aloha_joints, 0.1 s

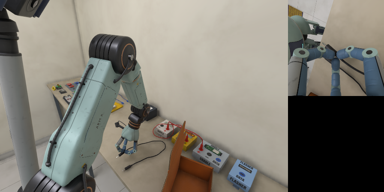R joints -23 23 120 12 51 22, 257 176 52, -42 6 -91, 90 -13 -42, 7, tips 0 -11 131, 10 5 131, -11 5 131. Torso joints 243. Base. Camera -26 -288 629, 61 67 -43, 74 -67 1
[-0.393, 0.399, 2.093, 0.204, 0.887, 0.386, 0.05, 0.000, -0.011, 0.131, 0.010, 0.005, 0.131, -0.011, 0.005, 0.131, 0.243, 0.000, 0.000, 0.000]

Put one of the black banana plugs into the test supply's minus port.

[-0.395, 0.398, 2.093, 0.200, 0.885, 0.391, 0.02, 0.000, -0.011, 0.131, 0.008, 0.005, 0.130, -0.008, 0.004, 0.130, 0.243, 0.000, 0.000, 0.000]
